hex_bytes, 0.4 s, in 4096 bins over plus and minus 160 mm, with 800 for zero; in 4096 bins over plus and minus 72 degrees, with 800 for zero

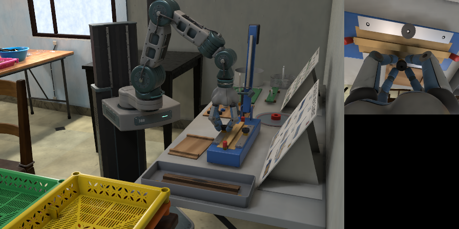R 189 522 1337, 0 100 0, -86 0 -51, 33, tips 0 -26 156, 26 0 157, 0 26 157, -26 0 157. Base. Camera 613, -1 33 94, 100 2 0

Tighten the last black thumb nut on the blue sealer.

7F87F88027FD8032ACC028008008007F780080F8007F780F80A80080F800800800
